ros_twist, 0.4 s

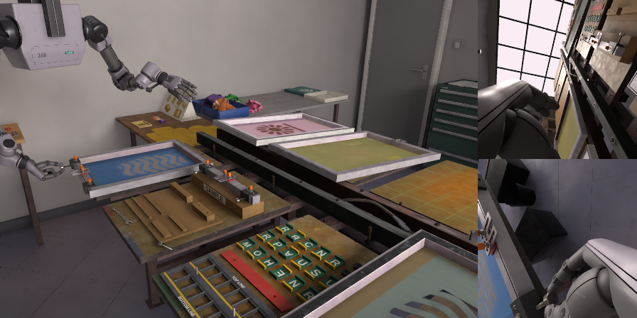R 89 -79 12, 36 93 1, 50 -19 -85, 3, tips 14 34 124, 22 59 125, 5 43 65, -12 41 57, -27 38 53. L 427 413 282, 42 53 -74, -90 36 -26, 96, tips 15 12 123, 26 -105 124, 5 -106 125, -16 -106 122, -40 -102 103. Base. Camera 1662 -883 668, -54 76 -36, 81 58 0

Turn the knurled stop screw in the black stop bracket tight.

right_twist: {linear: {x: -0.005, y: 0.000, z: 0.006}, angular: {x: 0.61, y: 1.58, z: -0.01}}
right_gripper: {position: 0.000}
right_thumb: {thumb_x: 0.000, thumb_y: 0.000, thumb_z: 0.000}
right_index: {index_x: 0.000, index_y: 0.000, index_z: 0.000}
right_middle: {middle_x: 0.000, middle_y: 0.003, middle_z: -0.004}
right_ring: {ring_x: 0.000, ring_y: 0.002, ring_z: -0.001}
right_little: {little_x: 0.000, little_y: 0.002, little_z: -0.004}
left_twist: {linear: {x: 0.000, y: 0.000, z: 0.000}, angular: {x: 0.00, y: 0.00, z: 0.00}}
left_gripper: {position: 0.096}
left_thumb: {thumb_x: 0.000, thumb_y: 0.000, thumb_z: 0.000}
left_index: {index_x: 0.000, index_y: 0.000, index_z: 0.000}
left_middle: {middle_x: 0.000, middle_y: 0.000, middle_z: 0.000}
left_ring: {ring_x: 0.000, ring_y: 0.000, ring_z: 0.000}
left_little: {little_x: 0.000, little_y: 0.000, little_z: 0.000}
cmd_vel: {linear: {x: 0.000, y: 0.000}, angular: {z: 0.000}}
